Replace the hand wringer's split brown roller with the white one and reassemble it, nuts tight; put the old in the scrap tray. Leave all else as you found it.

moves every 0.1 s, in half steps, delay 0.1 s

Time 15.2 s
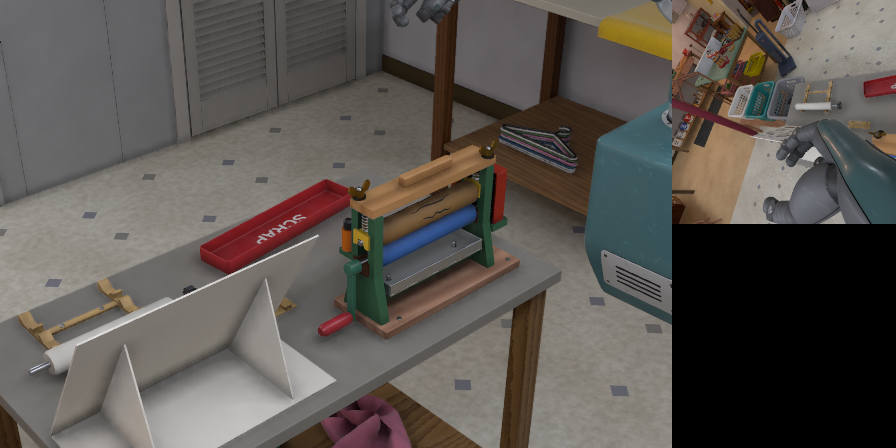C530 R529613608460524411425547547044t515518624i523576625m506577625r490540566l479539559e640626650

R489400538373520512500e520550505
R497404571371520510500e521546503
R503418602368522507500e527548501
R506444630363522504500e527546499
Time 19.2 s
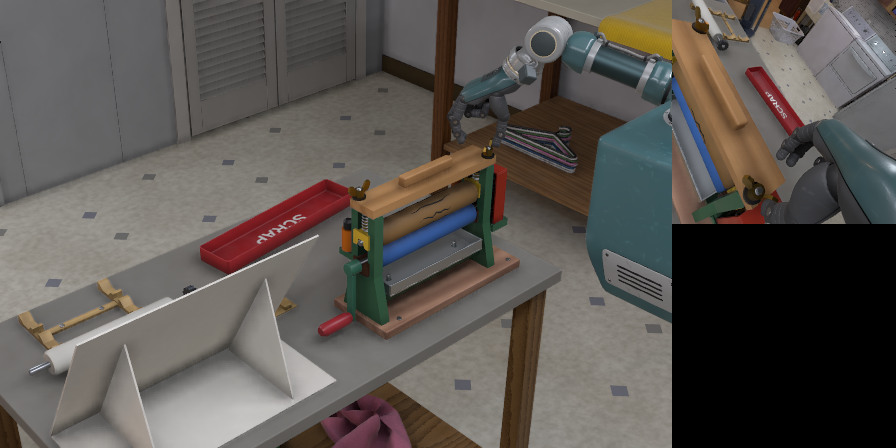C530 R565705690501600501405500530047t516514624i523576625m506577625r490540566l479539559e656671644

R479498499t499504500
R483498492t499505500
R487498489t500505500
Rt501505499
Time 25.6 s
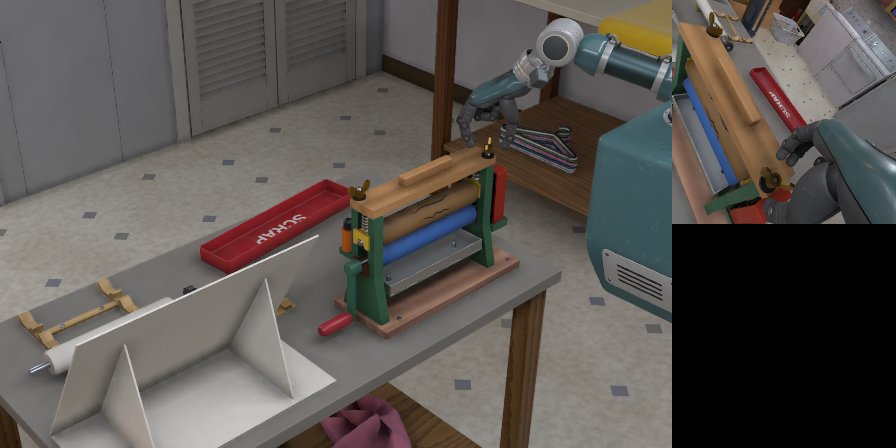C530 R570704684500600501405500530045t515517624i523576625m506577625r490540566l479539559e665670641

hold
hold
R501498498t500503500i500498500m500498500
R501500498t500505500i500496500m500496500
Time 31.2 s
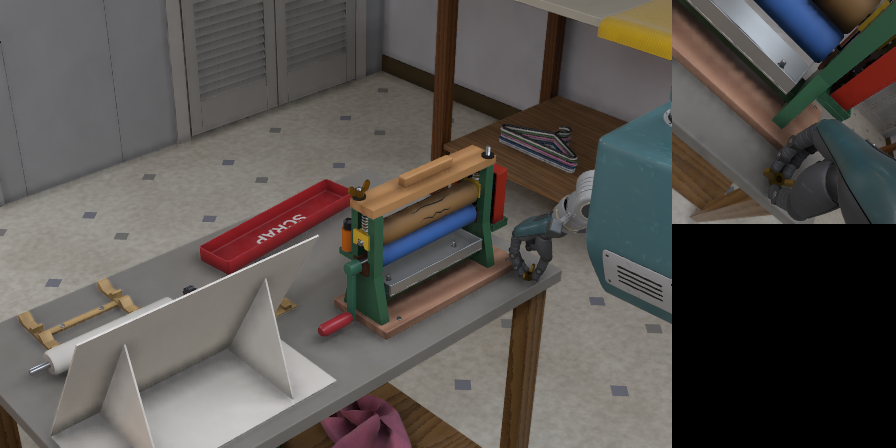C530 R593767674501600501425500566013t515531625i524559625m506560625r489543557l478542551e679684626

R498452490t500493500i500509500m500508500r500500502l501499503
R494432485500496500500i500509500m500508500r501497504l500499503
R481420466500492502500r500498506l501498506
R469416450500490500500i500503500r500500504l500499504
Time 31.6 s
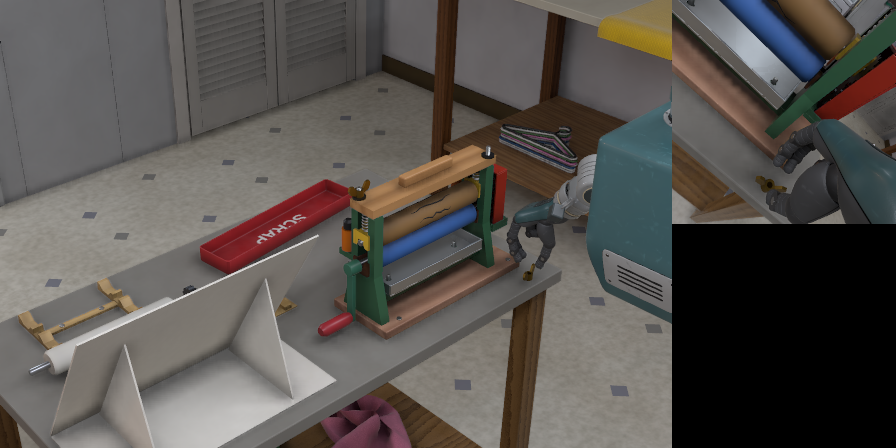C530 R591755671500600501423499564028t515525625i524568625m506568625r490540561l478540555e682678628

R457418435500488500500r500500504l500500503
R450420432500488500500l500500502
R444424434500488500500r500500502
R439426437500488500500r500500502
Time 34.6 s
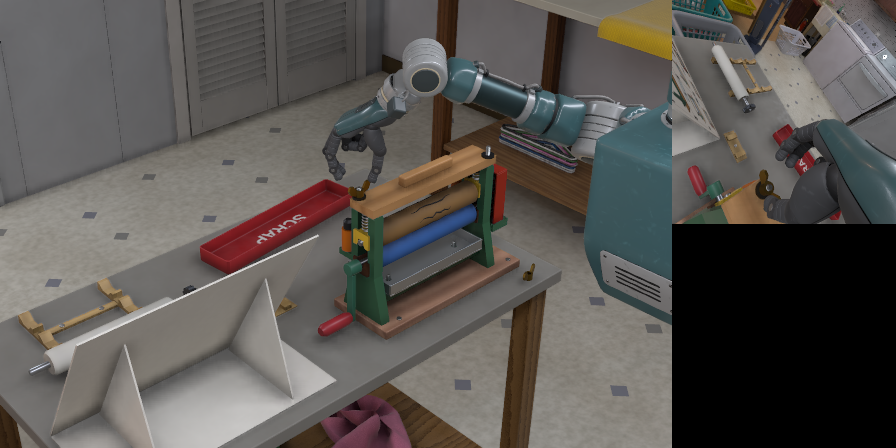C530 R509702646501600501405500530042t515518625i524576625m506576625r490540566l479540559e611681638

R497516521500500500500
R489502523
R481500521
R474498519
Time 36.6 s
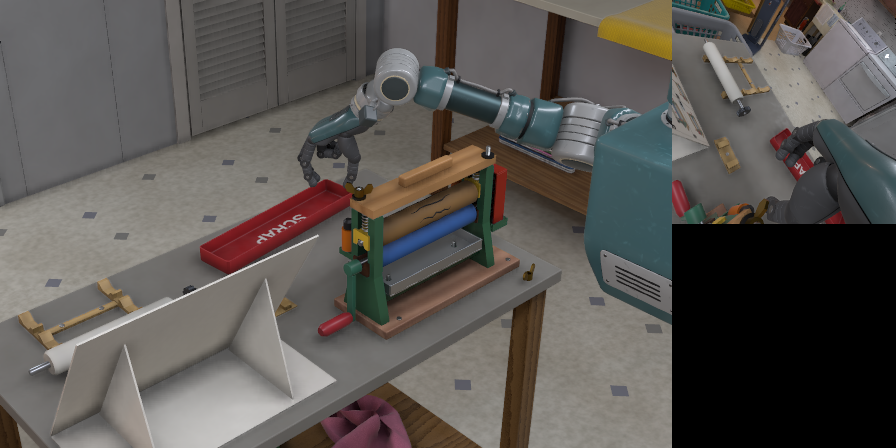C530 R498706649501600501405500530042t514519624i524576625m506576625r490540566l479540559e600679635

R531498453
R552500477t503498500e547512513
R559500506t501496501
R548500533t499495501
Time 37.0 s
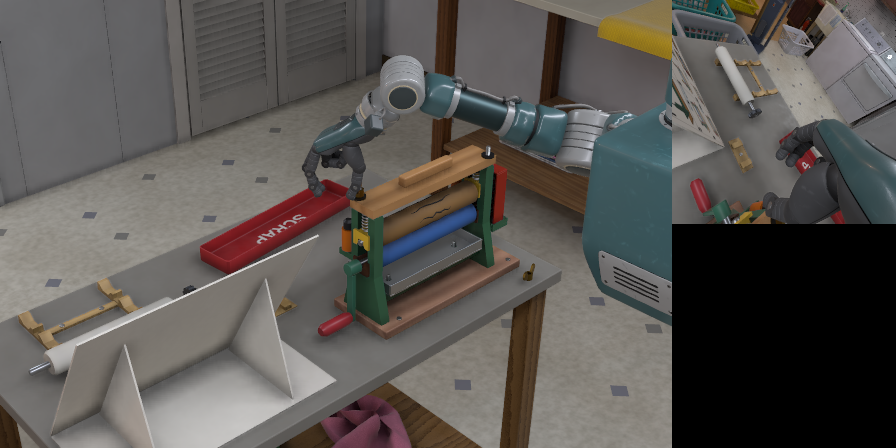C530 R503706642501600501404501529039t518522624i524576625m506576625r490540566l479540559e605682636

R523500550t497495501
R493498553
R466498544500500500500t495497500
R447496520
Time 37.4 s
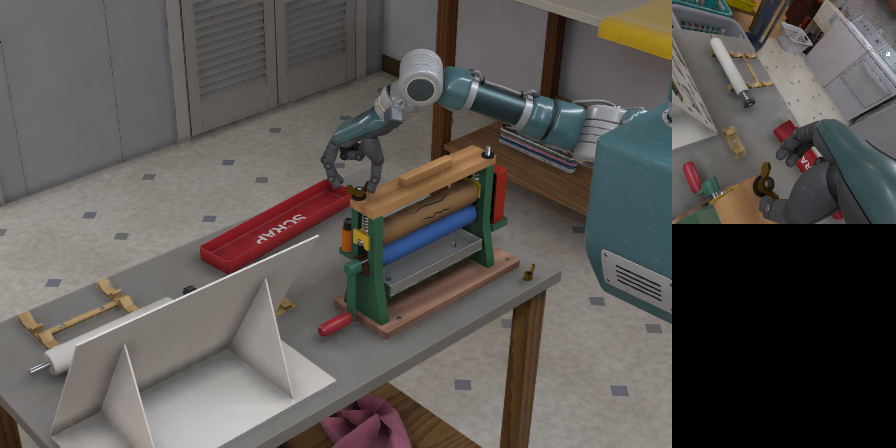C530 R509706651502600500405501530045t519516625i524576625m506576625r490540566l479540559e610681638

R441498488t495502499
R455498460t498504499
R479498441t500506499
R508496440t502506500
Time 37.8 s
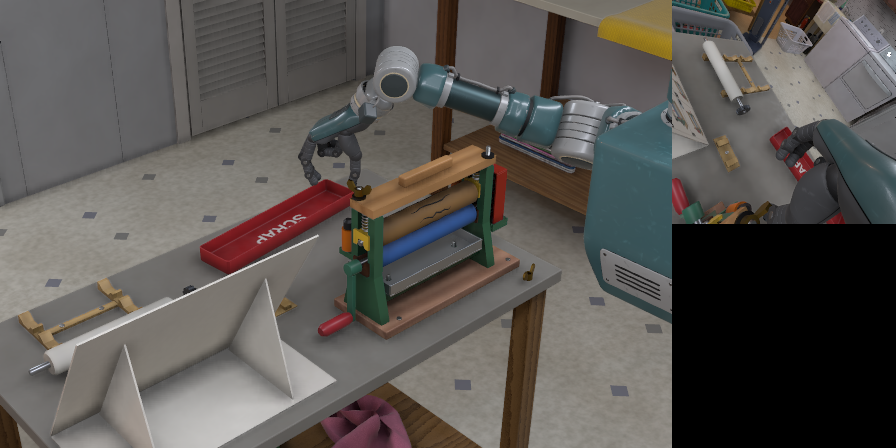C530 R499706651502600500405501530048t511513624i524576625m506576625r490540566l479540559e601678635

R537498449t504504500
R554500476t505501500
R559500506t505498500
R544500534t503496501
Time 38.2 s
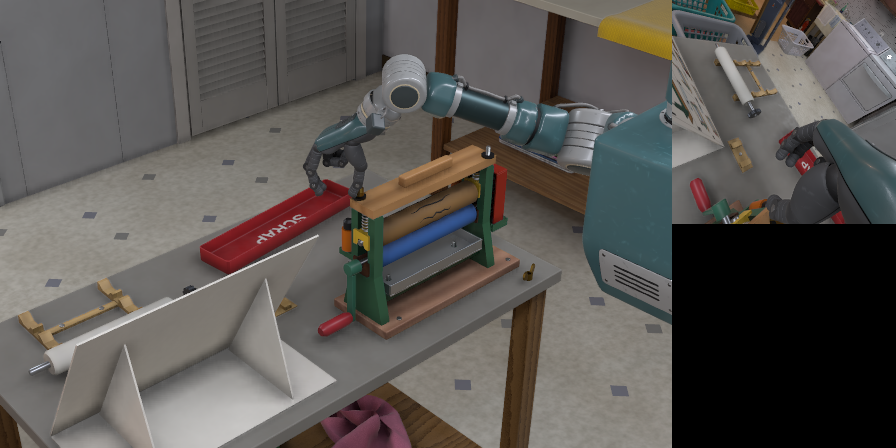C530 R503705642501600501404501530039t514522624i524576625m506576625r490540566l479540559e605682636

R520500553t501495501
R489500552t499495501
R463498540t497497500
R446496516t496500500
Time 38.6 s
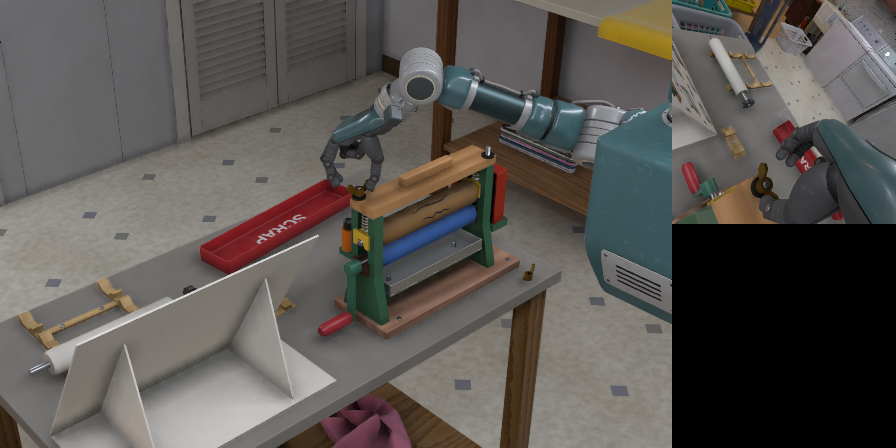C530 R509706651501600500405501530045t519516625i524576625m506576625r490540566l479540559e609681638

R443496488t495503500
R457498459t497505500e464492488
R481498441t500506499
R511498439t502505499
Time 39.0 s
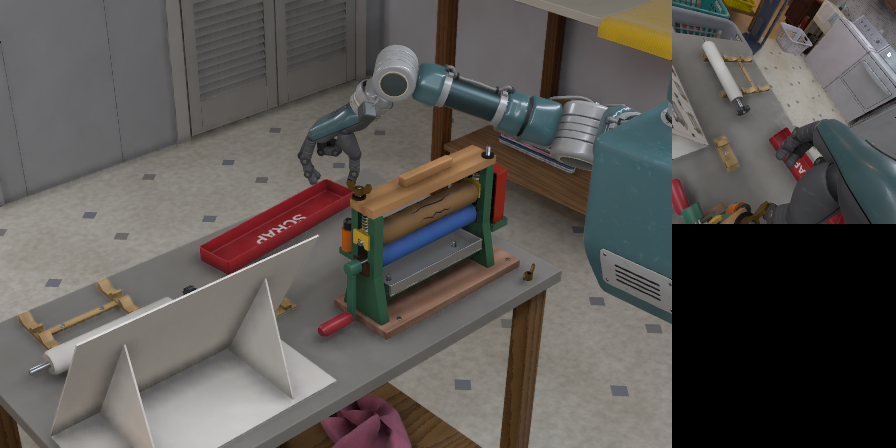C530 R499705651502600500405501530047t512514625i524576625m506576625r490540566l479540559e600678635

R540498453t504503500
R555500480t504500500
R558500510t504498501
R542500535t503496501
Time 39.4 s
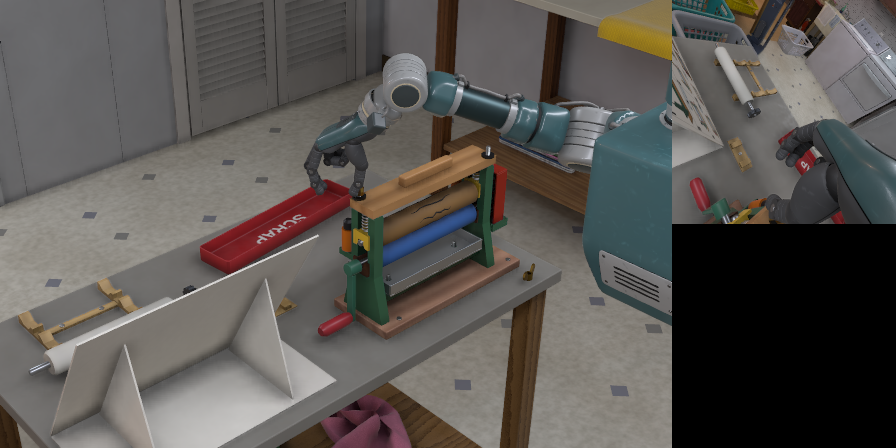C530 R504705642501600501404501530039t514522624i524576625m506576625r490540566l479540559e606681636

R518500553t501495501
R486498551t499496500
R461498541t496497500
R446496514t495500500
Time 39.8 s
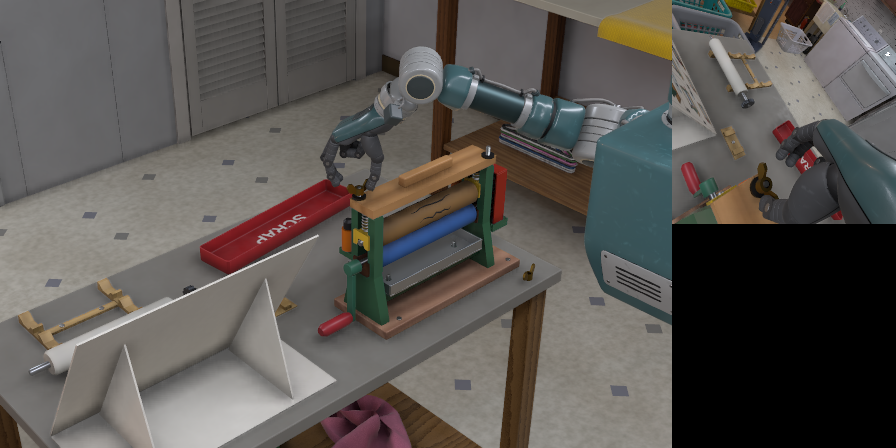C530 R508705652501600500405501530046t519515625i524576625m506576625r490540566l479540559e607679638

R442498484t495503500
R458498455t498505500
R484498438t500506500
R516498440t503505500
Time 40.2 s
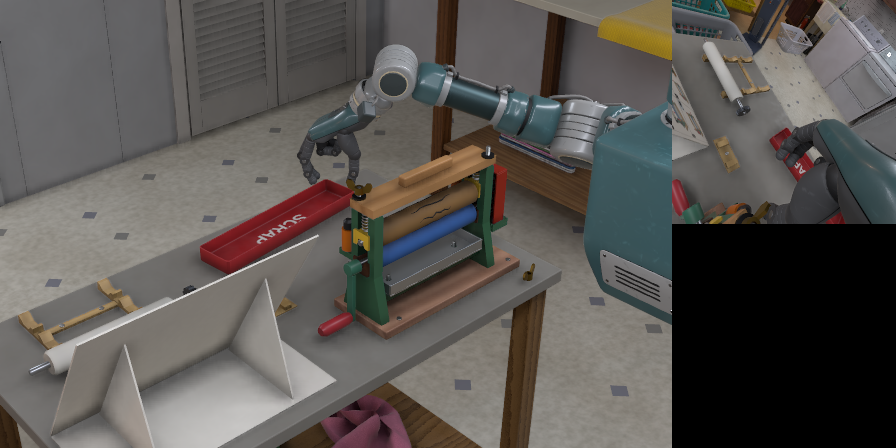C530 R498705651502600500405501530047t511514625i524576625m506576625r490540566l479540559e600678635

R543498456t504503500
R556500484t505500500
R555500513
R537500534t502496500e535494516
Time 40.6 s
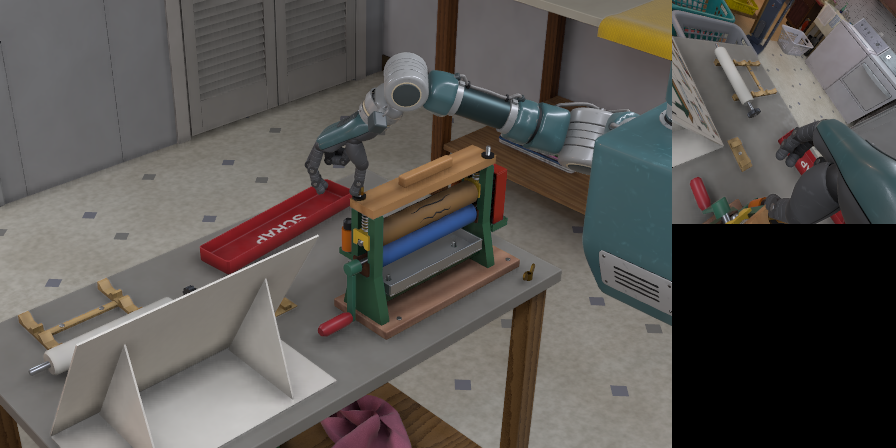C530 R504704642501600501405501530039t514522624i524576625m506576625r490540566l479540559e606681636

R513500542t500495500
R493498537t498495500
R484498527
R490498509t496499500
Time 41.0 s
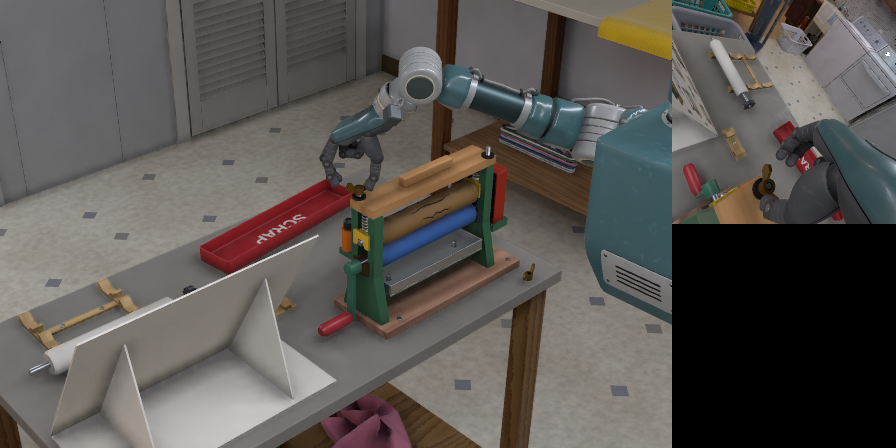C530 R508705650501600500405501530044t519517624i524576625m506576625r490540566l479540559e610680638

R505502486t497501500
R517502471t499501500
R522502465
R518500473t500501500
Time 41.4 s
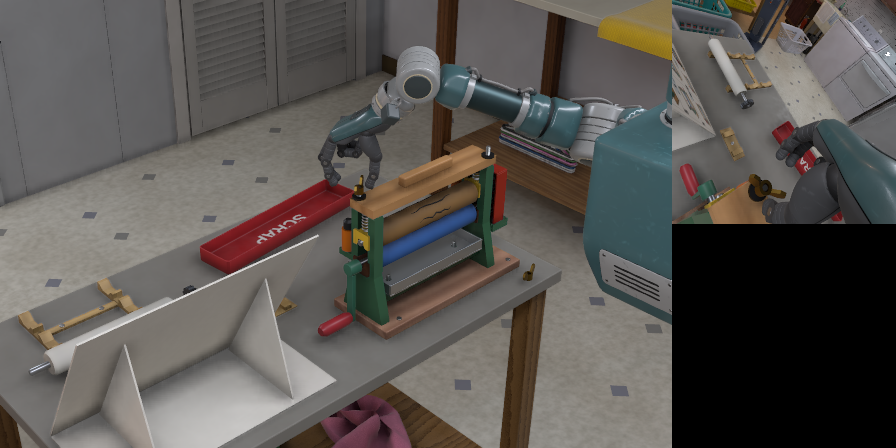C530 R509705649501600500405501530045t515516624i524576625m506576625r490540566l479540559e610681638

hold
R502500493
hold
hold
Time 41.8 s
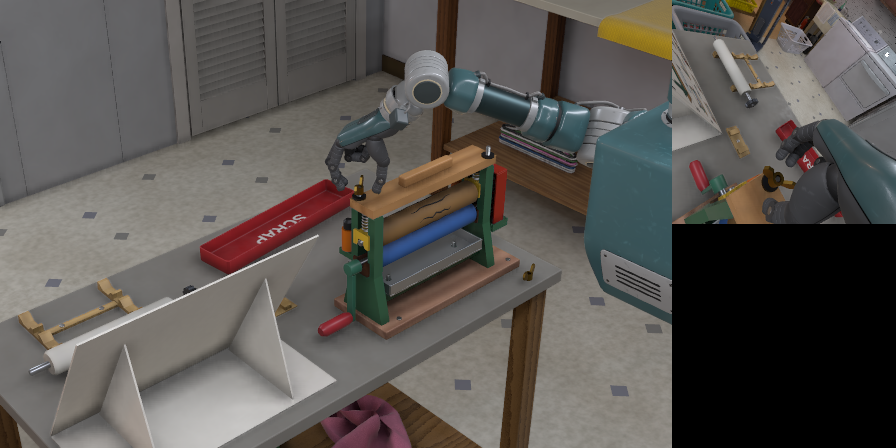C530 R511705646501600501405501530044t515517624i524576625m506576625r490540566l479540559e612682638

R499500496500498500500t500503500i500498500m500497500
R499502496t500505500i500496500m500495500
R499502496500498500500i500496500m500495500
Rt500504500i500496500m500495500
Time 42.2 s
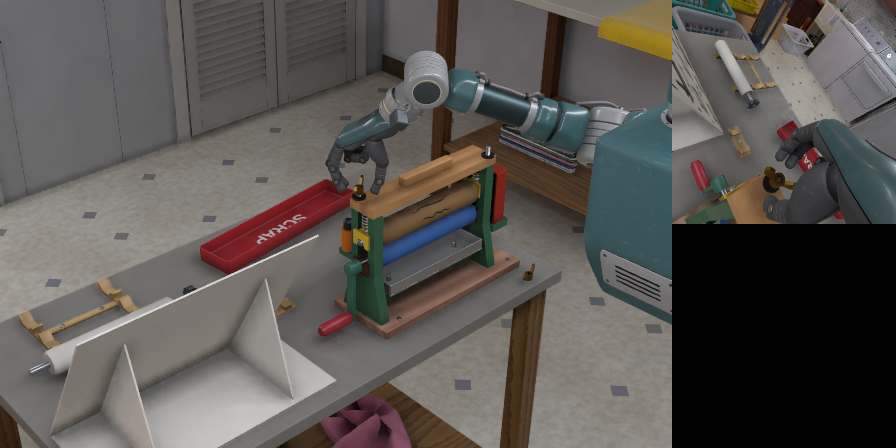C530 R511706646501600500404501529036t515521624i524573625m506572625r490540566l479540559e612682638

Rt500504500i500496500m500495500
Rt500504500i500496500m500495500
Rt500504500i500496500m500495500
Rt500504500i500496500m500495500
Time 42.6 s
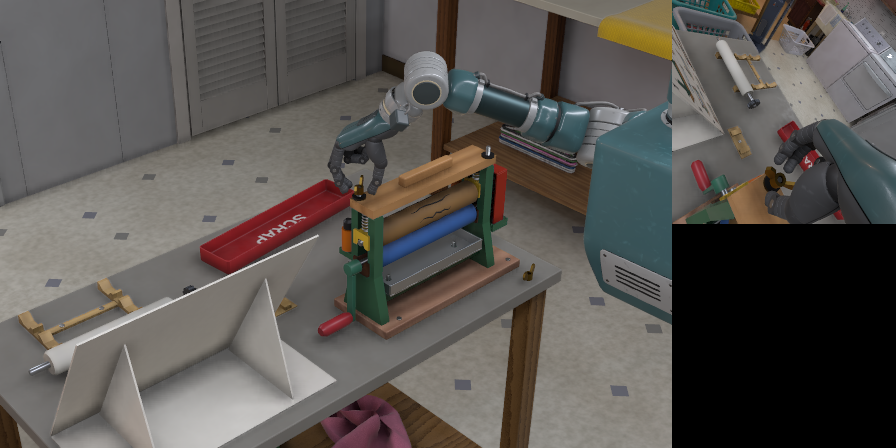C530 R511706646501600500404501529028t515525624i524568625m506566625r490540566l479540559e612682638

Rt499504500i500496500m500495500
Rt499505500i500496500m500495500
Rt500505500i500496500m500495500
Rt500505500i500496500m500495500
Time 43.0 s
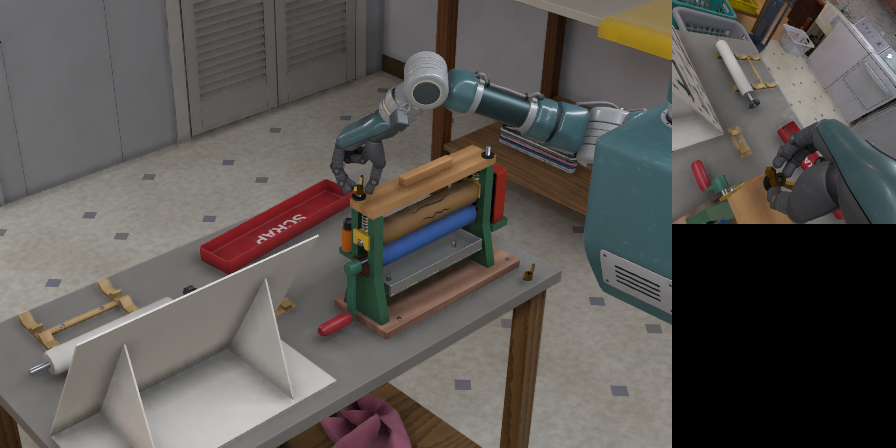C530 R511706646501600500404501529015t515531624i524563625m506559625r490540566l479540559e612682638

Rt500505500i500496500m500495500
Rt500500499i500496500m500499500
Rt500500499i500496500m500500499
Ri500495500
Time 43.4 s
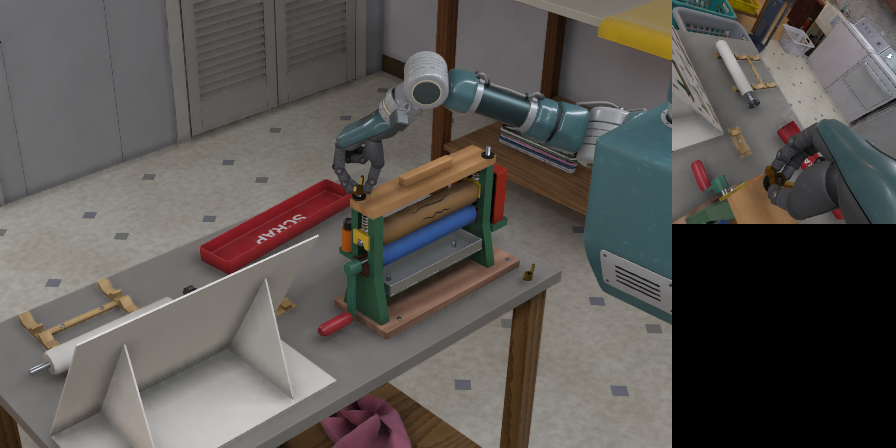C530 R511706646501600500404501529011t515531624i524558625m507558626r490540566l479540559e612682638

Ri500495500
R501498498500494500500t500500501i500495500
R501496498500482500500t500504499i499499499m500498499
R500492498500476500500t501506499r500500497l500500498
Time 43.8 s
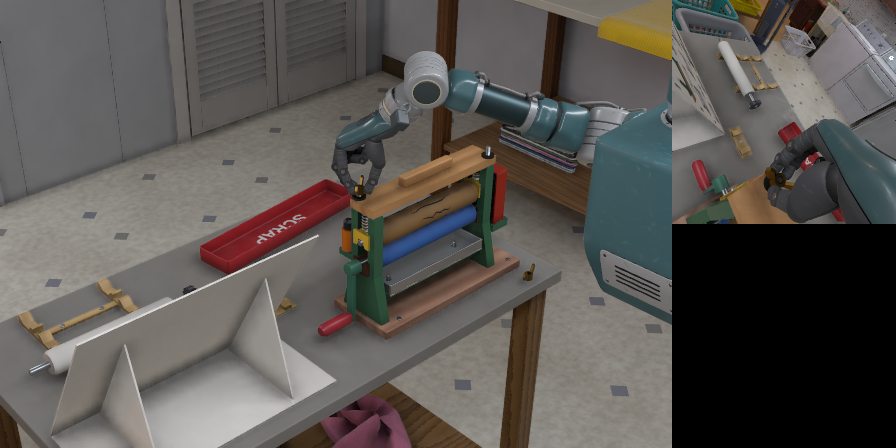C530 R511706646501600500403501526011t515531625i525555626m507558625r490540566l479540559e612682638

R500488498500480500500t500504499i499499499
R500480498500486502500t500505499i499496499m500496499r500500497l500500497
R501474498500490502500t500505499i499495499r500500497
R499470496t500506499r500500497l500501498
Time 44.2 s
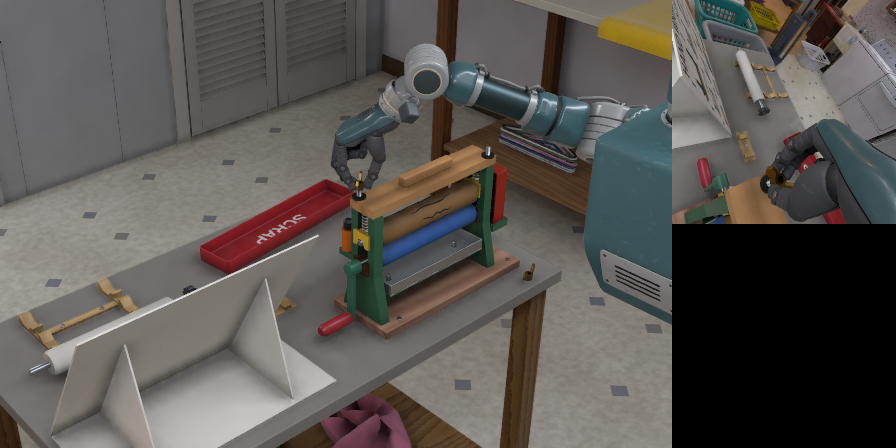C530 R511703646501600500401501513009t515532624i524555625m507557625r490540563l479540556e612680639

R495472495l500501498
R486478487500504498500t500507498i500497499m499497499r500501498
R475488475500506498500
R470504456502510500500
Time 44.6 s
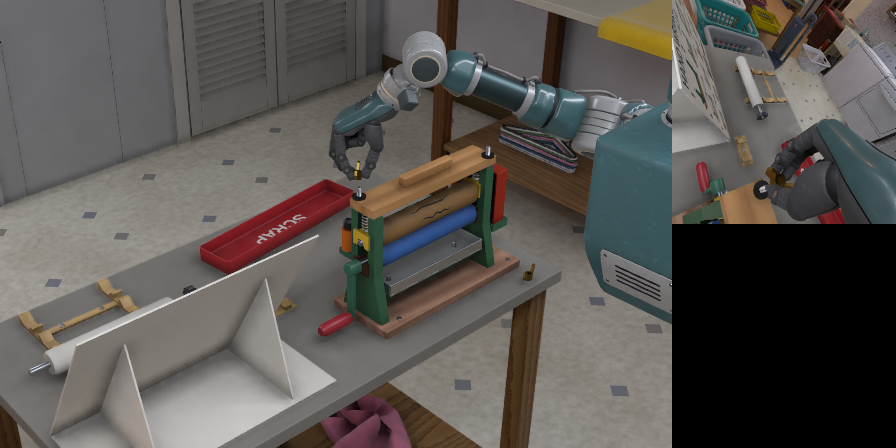C530 R509698645501600500401501513008t515532624i524554625m506557625r490541560l478541554e610678640

R478526439502512500500
R493548425500514500500
R505564420500516500500
R511576421500518500500
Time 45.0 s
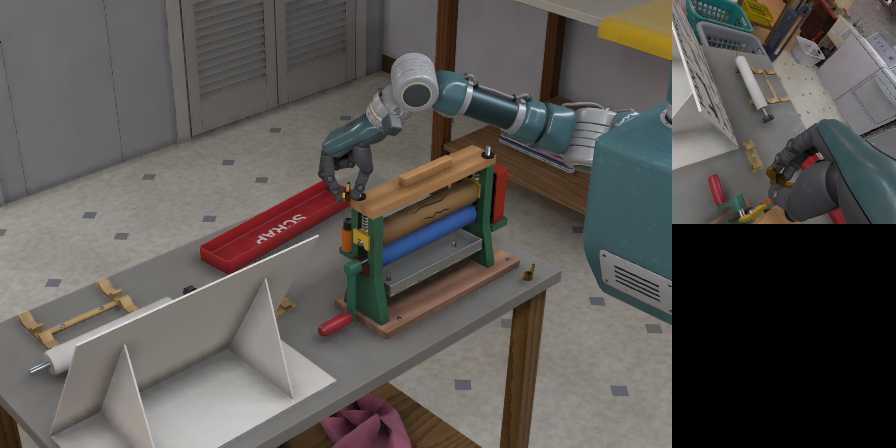C530 R506705633501600500402501522008t515532624i524554625m506557625r490541560l478541554e606681636

R512582425500518500500
R513588429500518500500i499498499m500496498r500501499l500500499e513550470
R512590433500516500500
R513592439500516500500t500506499
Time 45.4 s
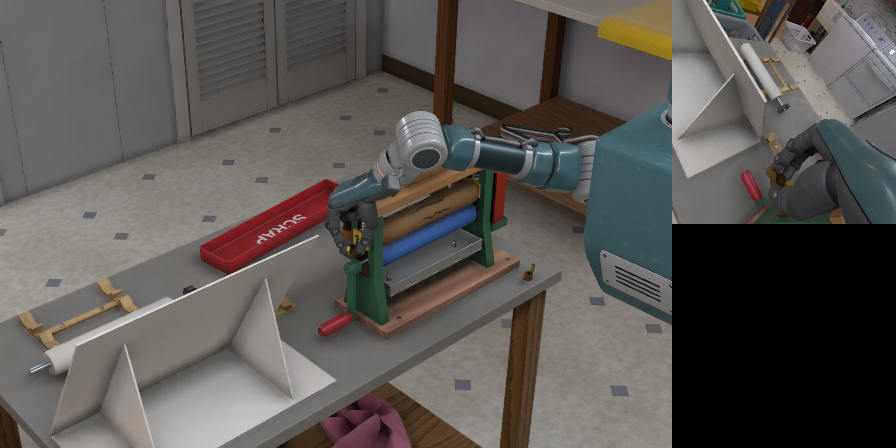C530 R508722619501600501406501534008t515532624i524554625m506557625r490542559l478541554e608692630

R511596446500518500500
R509600452502518500500
R506604457502518500500
R506604466500518500500
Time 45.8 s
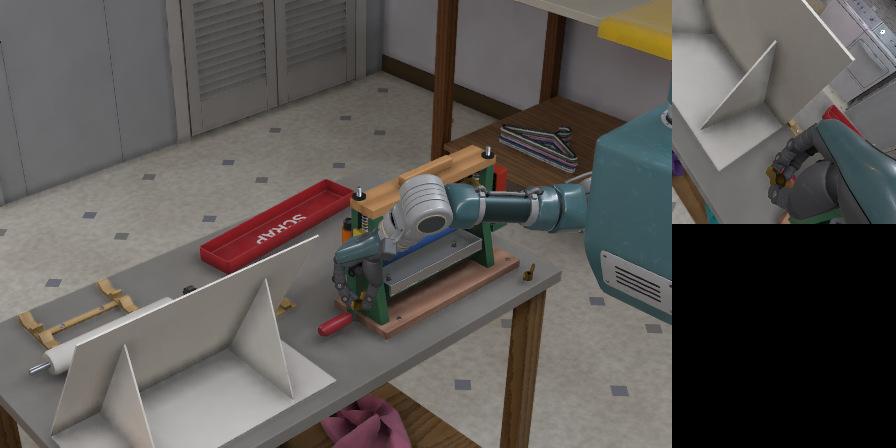C530 R510741608501600501411501545008t515532625i524554625m506557625r490542559l478541553e611703621

R504602474500518500500e504534458
R502594483500514500500e501524465
R500578492500510500500e499518471
R501558496500506500500t500508498i499497499m500495498r500500499e498514478
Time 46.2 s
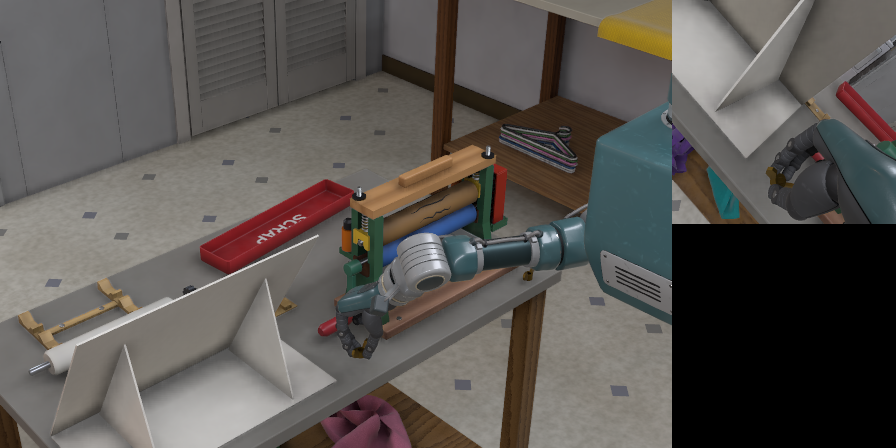C530 R511762604501600501416501554008t515532625i524554625m506557625r490542559l478541553e612710613

R501540498t500509497r500501498l501501499e498510486
R500524498t500506498i500498499m500496498e499504494
Rr499500500
hold
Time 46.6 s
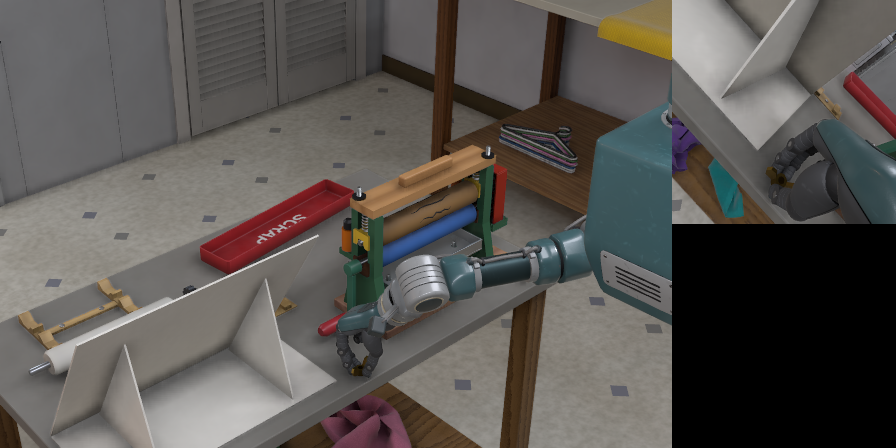C530 R511769604501600501417501556008t515532624i524554625m506556625r490543557l479541552e612712609

Rt500508498
Rm500495499r500500499
Rt500507499m500496499
Rt500502500i500499500m500499500r500500499
R501500498t500499500i500501500m500501500r500500501
Rt500498500i500502500m500502500
Rt500498500i500502500
R501494498t500497500i500503500m500502499
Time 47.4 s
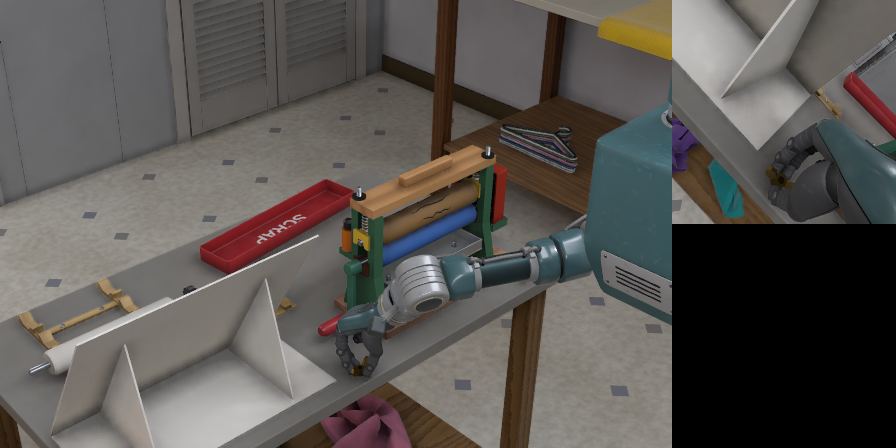C530 R511769604501600501417501556011t515531624i524556625m507558625r490542558l479542552e612712609

R501484498t500494500i500507500m500507500r500500501l500499501
R500466498i500509500m500507500r500498503l500498504
R500454498t500499500r500498504l500499503
R500458498r500500502l500500503
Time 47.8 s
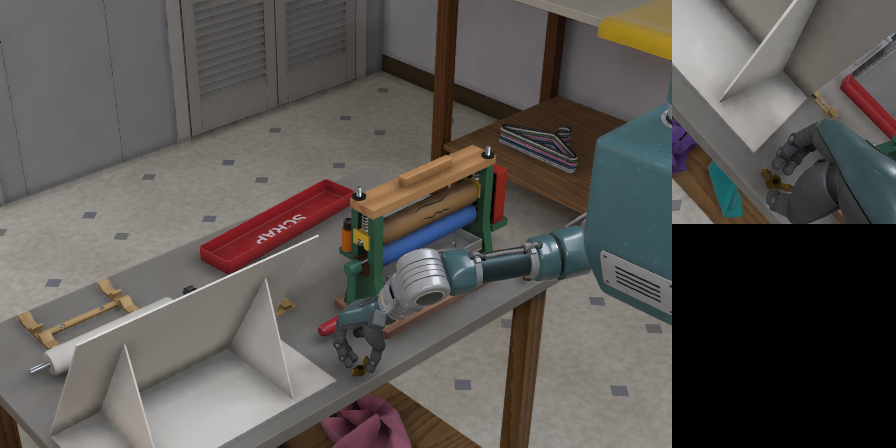C530 R511763604501600501417501556024t515526624i524564625m507565625r490541561l478540555e612711611

R500472498i499502500m500501500r500500502l500500503
R499486496r500500502l500500502
R499494496
Rr500500502l501500501
